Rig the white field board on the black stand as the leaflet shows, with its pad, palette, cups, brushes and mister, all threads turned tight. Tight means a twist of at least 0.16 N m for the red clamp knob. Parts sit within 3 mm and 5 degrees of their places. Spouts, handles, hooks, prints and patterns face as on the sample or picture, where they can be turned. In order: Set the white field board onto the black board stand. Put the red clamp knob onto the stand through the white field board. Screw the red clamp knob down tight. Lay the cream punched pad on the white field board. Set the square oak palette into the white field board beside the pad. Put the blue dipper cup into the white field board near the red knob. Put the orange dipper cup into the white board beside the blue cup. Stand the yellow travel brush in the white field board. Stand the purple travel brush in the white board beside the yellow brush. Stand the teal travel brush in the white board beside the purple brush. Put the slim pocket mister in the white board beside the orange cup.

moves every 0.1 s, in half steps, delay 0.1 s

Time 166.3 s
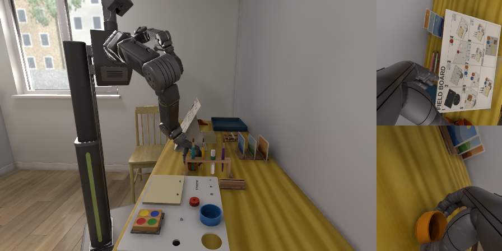C514 R503592443507594467598500520045t513509604i520566605m505566605r492534552l482533547e476494403 L473489559488588546420464547081t513510603i518411604m503410605r489410602l476412586e417425609

R497440501r499500498l501501498
R498418499
R497404501t501512499r500500498l500500498
R497392501
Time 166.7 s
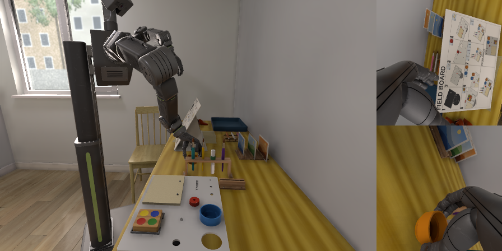C514 R503582443507594467598500520045t513509604i520566605m505566605r492534550l482534545e474489399 L473489559488588546420464547081t513510603i518411604m503410605r489410602l476412586e417425609

R497388501
R498384499r500501499l500501499
R497384493499502497500
R498386477502504497500
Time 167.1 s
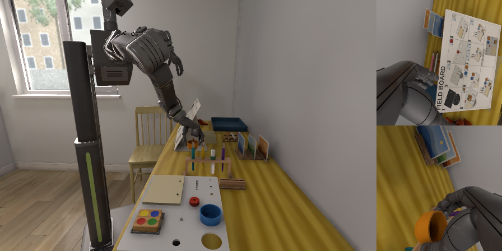C514 R503565443507594467598500520045t513509604i520566605m505566605r492534548l482534544e468480392 L473489559488588546420464547081t513510603i518411604m503410605r489410602l476412586e417425609

R499388458503504495500
R500392432507506493500r499501499l500501499
R499400412509506490500e360424449
R499414393511508488500e347426459
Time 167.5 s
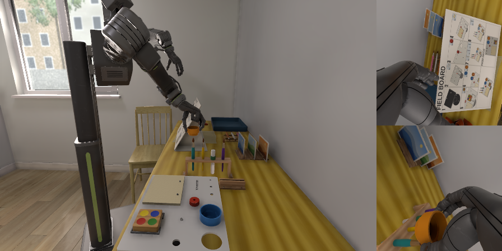C514 R503547436509595469598497518045t513509604i520566605m505566605r492535547l482535543e456470384 L474489559488588546420464547081t513510603i518411604m503410605r489410602l476412586e417425609

R500428382511508488500e345436475
R501446373511508488500
R504458365511508488500
R504470358511508488500
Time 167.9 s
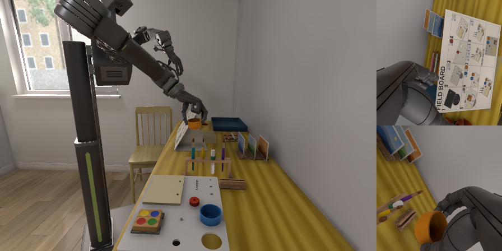C514 R504537417514596474599490513045t513509604i520566605m505566605r491535547l482536543e432459379 L473489559488588546420464547081t513510603i518411604m503410605r489410602l476412586e417425609

R503480355511508488500
R502488354511508488500
R501494356508508491500
R501502356504508493500
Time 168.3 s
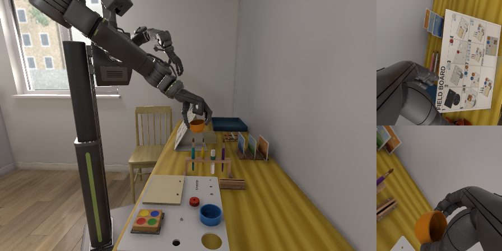C514 R505534394519596480598483508045t513509604i520566605m505566605r491535547l482536543e418452380 L473489559488588546420464547081t513510603i518411604m503410605r489410602l476412586e417425609

R502508357501508498500
R506514359496508502500
R506520362493508507500
R507530365491508510500
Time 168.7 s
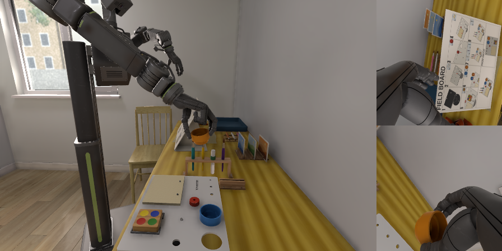C514 R506535371518596480598482504045t513509604i520566605m505566605r491535547l482536543e417451381 L473489559488588546420464547081t513510603i518411604m503410605r489410602l476412586e417425609

R506538366489508512500
R505550371489508512500
R506560376489508512500
R505576388489508512500
